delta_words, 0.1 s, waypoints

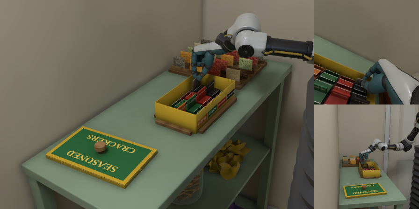R 104 520 1068, -26 97 -2, -72 -18 67, 0, tips 16 38 124, 17 53 126, 6 45 62, -10 43 56, -22 42 50. Base. Camera 589, -3 50 86, 100 5 0

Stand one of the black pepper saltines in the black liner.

R right 3 down 6 away 4 tipnear 7 tipleft 4 open 1t502511497i501488496m500500501r500499500l501499501 B500500500
